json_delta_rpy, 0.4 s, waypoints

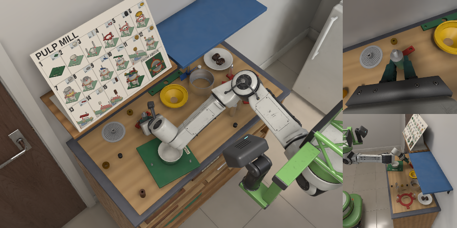R 970 170 91, 70 -12 -71, -18 -98 0, 23. Base. Camera 341 601 1359, 39 -36 -85, -68 -74 0

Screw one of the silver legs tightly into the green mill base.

{"arm": {"position": {"x": -115.6, "y": 72.8, "z": 7.7}, "rotation": {"roll": -0.2, "pitch": 0.3, "yaw": -4.7}, "grip": 0.00}}
